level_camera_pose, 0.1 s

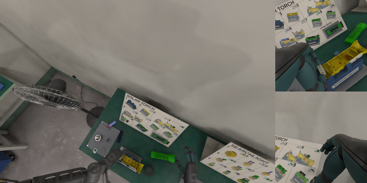R 239 764 -75, -19 64 74, 38 -65 66, 80, tips 15 -1 124, 21 94 125, 4 95 125, -12 95 122. L -110 897 -109, 16 98 -12, -61 0 -79, 16, tips 17 -25 107, 18 -67 108, 6 -45 64, -10 -43 57. Base. Head 6 69. Camera 1790, 0 93 36, 100 0 0
R560691231481564574538435566080t500500500i500500500m500500500r500500500 L472724223516598488439500421016t500500500i500500500m500500500r500500500 B500500500 E500500

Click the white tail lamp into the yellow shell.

L472725223516598488440500420001t500498499i500505498
